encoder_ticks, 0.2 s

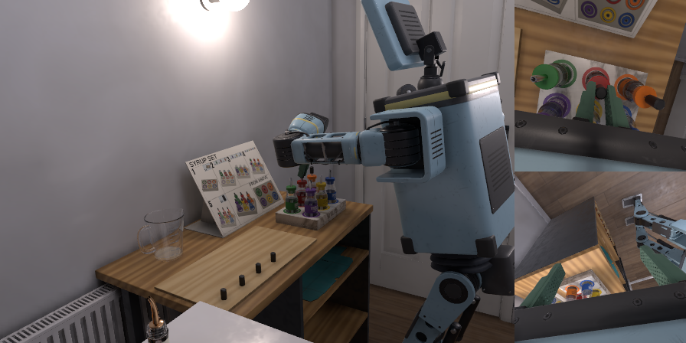R joints 145 93 -118 125 -72 93 129, 312 -394 1095, 2 25 -97, -100 8 0, 110. L joints 96 9 -82 87 63 -93 -98, 525 -7 1029, 33 3 -94, 13 -99 1, 15. Torso joints 493. Base. Camera -428 1278 1470, 66 -71 -26, -74 -67 -5
3700,3107,700,3472,1224,3103,3521,110,3142,2156,1113,3035,2770,990,936,15,493,0,0,2048

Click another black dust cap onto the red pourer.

3700,3106,699,3471,1224,3102,3521,110,3136,2157,1109,3034,2765,996,936,0,493,0,0,2048
